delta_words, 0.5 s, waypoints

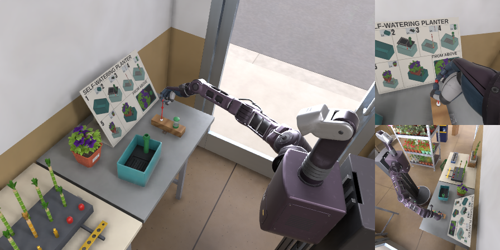R -18 931 1101, -57 74 -36, -54 0 84, 0, tips 14 28 90, 16 45 92, 5 36 61, -8 34 54, -18 33 49. Base. Camera 1084, 8 69 72, 99 -11 0

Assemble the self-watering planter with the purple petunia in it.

R up 37 away 1 open 1t500502499i500499500m500500498r500501499l500500500 B500500500
